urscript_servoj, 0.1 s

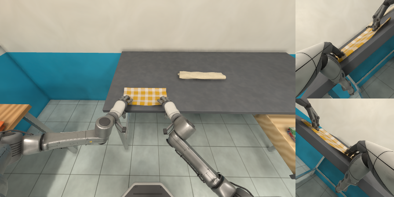R joints 3 19 -37 111 -22 -37 40, 585 -94 780, 55 18 -82, 78 26 57, 104, tips 9 -8 133, 24 113 135, 6 113 135, -12 111 132. L joints 33 51 -78 110 -38 -51 102, 590 128 782, 53 -16 -83, -79 25 -56, 104, tips 9 9 133, 25 -111 135, 7 -112 135, -12 -111 131. Torso joints 691. Base. Head 0 48. Camera 132 1 1388, 67 0 -74, 0 -100 0
servoj([0.0447, 0.3294, -0.6418, 1.9389, -0.3862, -0.6454, 0.7045]) # right
rq_move(0) # right
set_thumb([0.009, -0.008, 0.133]) # right
set_index([0.024, 0.113, 0.135]) # right
set_middle([0.006, 0.113, 0.135]) # right
set_ring([-0.012, 0.111, 0.132]) # right
servoj([0.5799, 0.8963, -1.3671, 1.9216, -0.6580, -0.8939, 1.7863]) # left
rq_move(0) # left
set_thumb([0.009, 0.009, 0.133]) # left
set_index([0.025, -0.111, 0.135]) # left
set_middle([0.007, -0.112, 0.135]) # left
set_ring([-0.012, -0.111, 0.131]) # left
set_torso([0.691])
set_base([0.000, 0.000, 0.0000])
set_head([-0.0009, 0.8371])

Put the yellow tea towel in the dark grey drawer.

servoj([0.0290, 0.3170, -0.6322, 1.9291, -0.4086, -0.6111, 0.7080]) # right
rq_move(19) # right
set_thumb([0.009, -0.006, 0.133]) # right
set_index([0.024, 0.108, 0.136]) # right
set_middle([0.006, 0.109, 0.135]) # right
set_ring([-0.012, 0.110, 0.132]) # right
servoj([0.5622, 0.8912, -1.3581, 1.9124, -0.6975, -0.8885, 1.8065]) # left
rq_move(16) # left
set_thumb([0.009, 0.008, 0.133]) # left
set_index([0.025, -0.112, 0.134]) # left
set_middle([0.007, -0.110, 0.135]) # left
set_ring([-0.012, -0.109, 0.131]) # left
set_base([0.000, 0.000, -0.0001])
